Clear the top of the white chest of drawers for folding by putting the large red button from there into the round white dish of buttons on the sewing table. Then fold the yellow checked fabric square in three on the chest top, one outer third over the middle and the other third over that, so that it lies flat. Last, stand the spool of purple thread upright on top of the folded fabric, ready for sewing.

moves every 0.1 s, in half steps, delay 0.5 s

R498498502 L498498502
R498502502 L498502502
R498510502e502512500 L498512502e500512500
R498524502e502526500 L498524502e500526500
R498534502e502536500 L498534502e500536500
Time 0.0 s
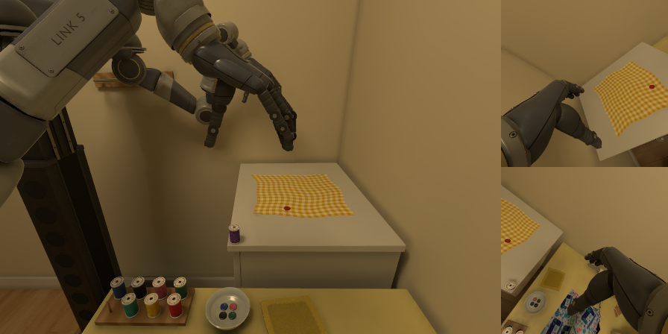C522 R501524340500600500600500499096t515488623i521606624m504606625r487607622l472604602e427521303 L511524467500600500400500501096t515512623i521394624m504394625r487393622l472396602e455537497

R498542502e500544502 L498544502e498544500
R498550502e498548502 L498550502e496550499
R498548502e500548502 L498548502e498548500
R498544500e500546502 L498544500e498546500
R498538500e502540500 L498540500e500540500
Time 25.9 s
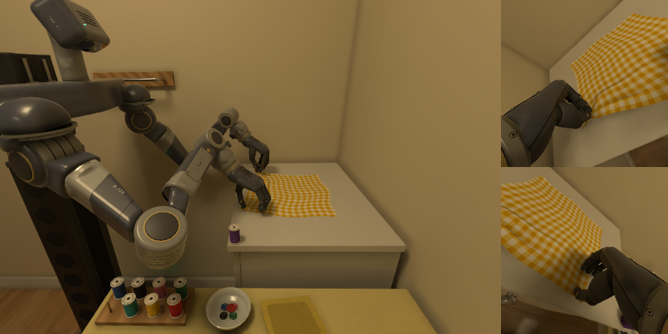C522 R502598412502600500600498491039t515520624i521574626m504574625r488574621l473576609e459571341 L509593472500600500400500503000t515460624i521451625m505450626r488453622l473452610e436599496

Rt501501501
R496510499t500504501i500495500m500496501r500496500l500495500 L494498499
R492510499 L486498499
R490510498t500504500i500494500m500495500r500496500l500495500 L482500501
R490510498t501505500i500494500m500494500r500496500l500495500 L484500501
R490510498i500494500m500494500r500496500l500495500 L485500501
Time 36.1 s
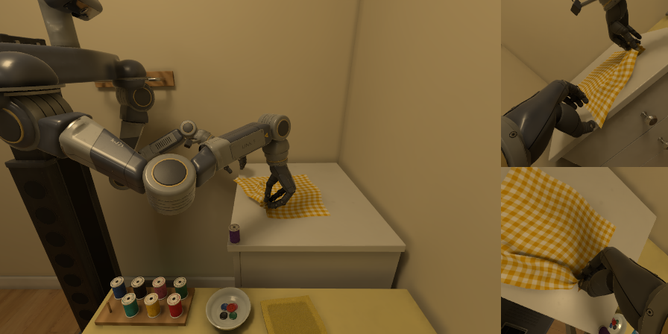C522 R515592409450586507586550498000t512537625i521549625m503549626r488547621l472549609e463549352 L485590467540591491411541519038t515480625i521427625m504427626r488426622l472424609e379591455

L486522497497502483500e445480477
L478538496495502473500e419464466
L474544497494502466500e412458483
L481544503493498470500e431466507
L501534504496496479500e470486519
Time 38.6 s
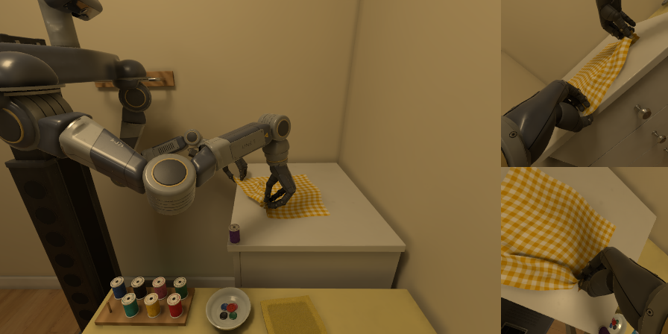C522 R515592409450586507586550498000t512537625i521549625m503549626r488547621l472549609e463549352 L487599465532594493408533520013t515467625i521439626m504440626r488438622l473437609e376592464

L502496498i499506499m500506499r500505500l500505500
L500498498r500505500l500505500
L498498500t500498499i499507498r500505500l500505500
L500494500t501488496m500503498
L502488500t502476490i499513495m501506496
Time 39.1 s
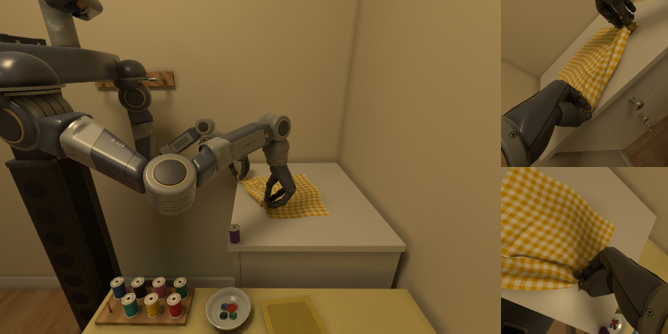C522 R515592409450586507586550498000t512537625i521549625m503549626r488547621l472549609e463549352 L489598466507600498402507521000t515459625i522446626m504449626r488445622l472443609e397595473

L506480499502500502500t504465483i498518492m501509495
L515472499503500507500
L517474497502500509500
L509486498501500506500i497520491
L500494500
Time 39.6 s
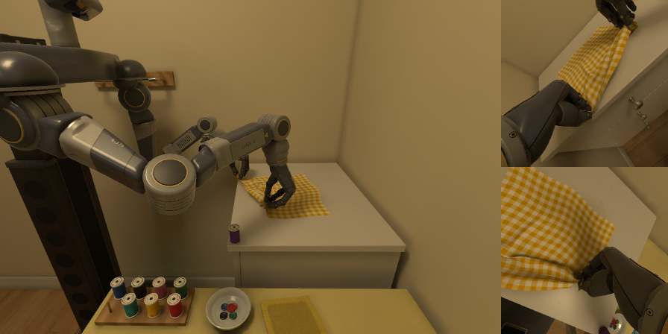C522 R515592409450586507586550498000t512537625i521549625m503549626r488547621l472549609e463549351 L489597465505600499402505521000t515460625i521448626m504452626r488452622l472450609e401595475

Lt503471485
hold
L498500500
L500500500
L510488500500498508500
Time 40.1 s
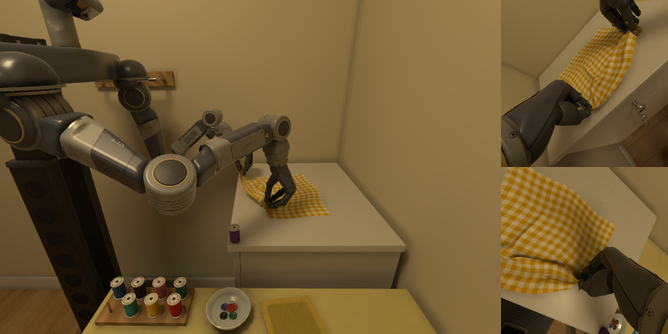C522 R516593409450586507586550498000t512537625i521549625m503549626r488547621l472549609e463549351 L492592465500600500402500521000t516454624i523446627m503454624r488453622l472451609e411593478

L524472503501496518500
L538464503499496526500
L544466502498496530500
L548472503498494530500
L553480502500494533500
R501498496500498500500 L555490502500494533500
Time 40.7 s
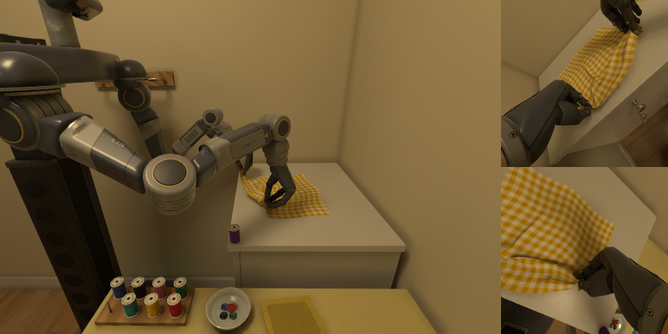C522 R515592409450586507586550498000t512537625i521549625m503549626r488547621l472549609e463549351 L493591465498600500402498521000t516454624i523445627m503455624r488453622l472451609e414593479

R505498493500494500500 L555500500500494533500
R509498494500492500500 L551512502499494528500
R509500494500492500500 L546520503499496524500
R507500493500492500500 L540528504500496522500
R507498493502492500500 L536532501500496520500
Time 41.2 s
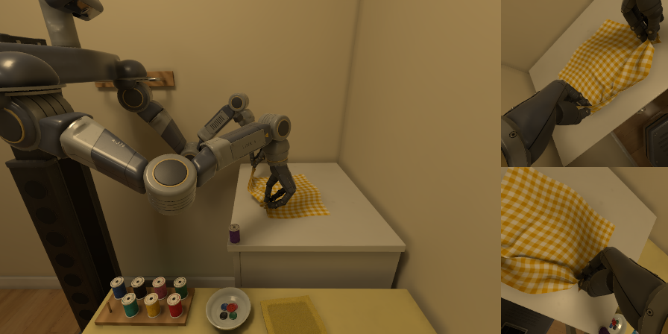C522 R516592410450586507586550498000t512537625i521549625m503549626r488547621l472549609e463549351 L503584466473596499405474517000t516453624i523445627m503455624r488453622l472451609e441579484

R507498493502492500500 L532532502499496516500
R507500493500492500500 L528530501499498514500
R505500495 L518518501500498510500
hold
L498500500
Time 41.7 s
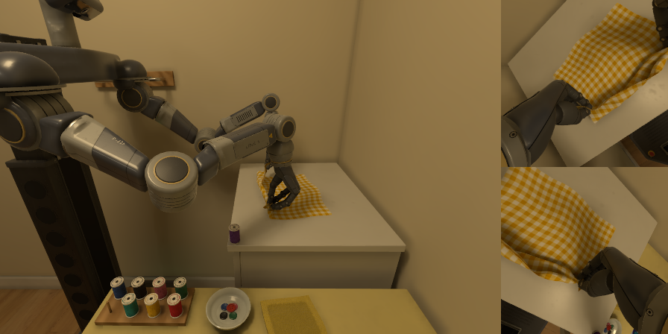C522 R518593408449586503586551504000t512537625i521549625m503549626r488547621l472549609e464547352 L517587467445584496417446513000t516452623i523444627m503455624r488453622l472451609e456565483

hold
hold
hold
R500498500t505516495i500492497m501495497r500501501l500501500
R504498501t504506498i500501500m501503499r499508501l499507501
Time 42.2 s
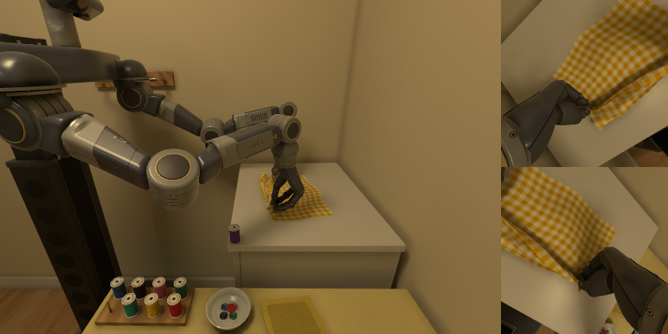C522 R520593406449586501586551508000t512537625i521548625m503549626r488547621l472549609e464547353 L524593467435576494424436511000t516452623i523444627m503455624r488453622l472451609e462556481

R506498501t503493499i500514501m501512500r500514501l499518501
R508498500t503487500i500520501m501515500r500517500l500520500
R510498500t502485500i500520500m500518500r501511499l501514499
R512496502t500491500i500512499m500511499r500509499l501507499
R512492502501498496500t500497500i500504499r500506500l501503500
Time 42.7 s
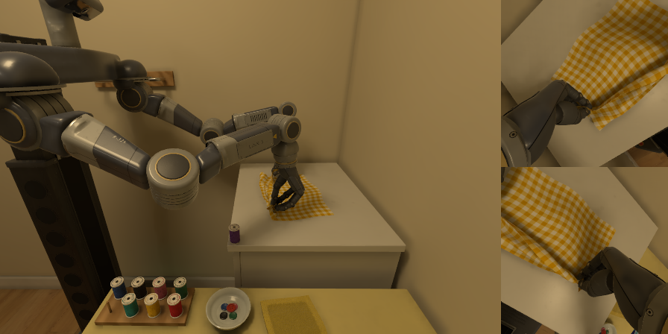C522 R520593406449586501586551508000t512537625i521549625m503549626r487547621l472549609e464546353 L524593467436577494423437511000t516452623i523444627m503455624r488453622l472451609e462556481

R514488501500498492500m500501500
R514480501501500486500
R512472502499500482500
R506464499500498478500
R500462500500498478500
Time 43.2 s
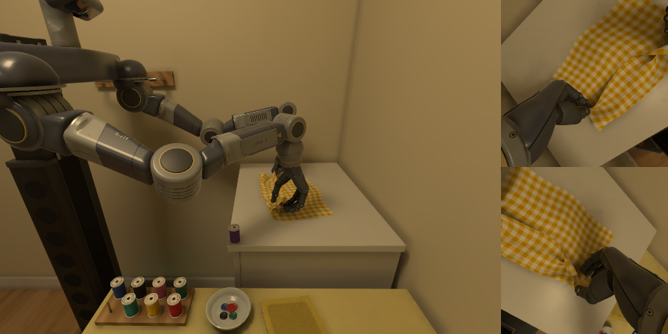C522 R524592407449586501586551509030t515524624i521570626m504569625r488566621l472570609e466545355 L524593467436577494423437511000t516452623i523444627m503455624r488453622l472451609e462556481

R496474499501500486500
hold
hold
hold
R494506499500498490500t500494500i500506500m500506500r500507500l500507500e494506487 Lt502478489i496519492m502503498r500498500l500498501
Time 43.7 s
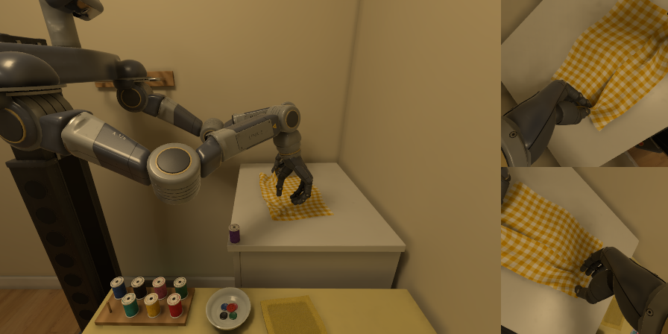C522 R528585407463593500593536510030t515524624i521570625m504569625r487569622l473572609e465544353 L524593467436577494423437511000t516452623i523444627m503455624r488453622l472451609e462556481

R491512496499498482500 L498498500t501497497i498502498m501493500r498488501l498490501
R487514495500498480500 L500498500t500518501i499489499m500476503r499481501l499479501
R487514495502498480500 L504498499t500525502i501486498m500478501r500480500l500478500
R487514495502500480500t500499500 L508498500501500496500t498532502i500484498m501476501r501488499
R487514495500500480500 L510498502501498492500t499518501i500490499m501489499r501491499l501493499
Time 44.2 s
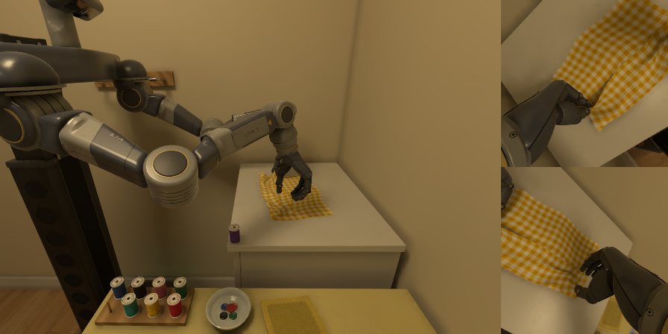C522 R528584407468595500594532510030t515524624i521570625m504570625r487570622l473572610e465544350 L524593467436577494423437511000t516452623i523444627m503455624r488453622l472451609e462556481

R488516498500498480500 L514496503502496488500t500507500i500497500m500495500r500494500l501496499
R488514498502498480500 L518496503503494482500r500496500
R490514498501500484500 L522494504504492476500i500501500m500501500
R492514499500500488500 L528490503505492472500t500499500
R494514499e493508493 L532484504506492469500
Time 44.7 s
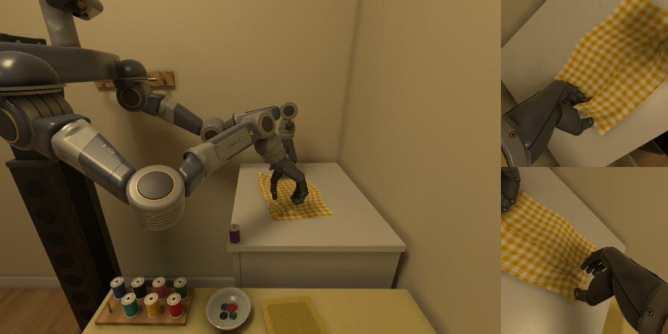C522 R526588406487599500599513511042t515518624i521575625m504575626r487576622l472578610e460551343 L526593467437578495422438511034t515477625i521427625m504428626r487431622l472427610e463555481

R494516497e497504495 L533480506508490467500
R496514499 L534480504506488467500
R498514500 L532482504506490467500
R498514500 L528492503507490465500e478526508
R498514500 L524500504507490465500
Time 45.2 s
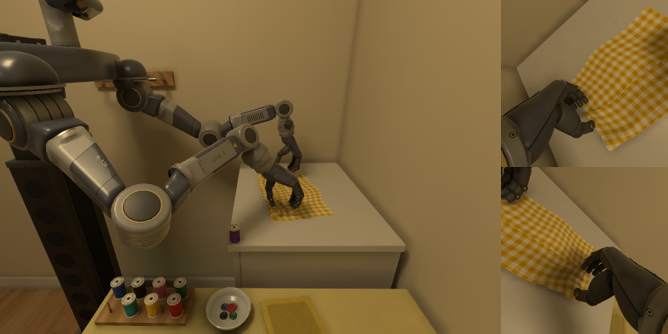C522 R524592406502600501599498512042t515518624i521575625m504575626r487576622l472578610e454558338 L533592468455589494411455503038t515480625i521427625m504426626r487426622l472424609e461558481

R498514500 L513512509506490469500
R498514500 L504518511505492472500
L501512506503496482500
hold
L498500500
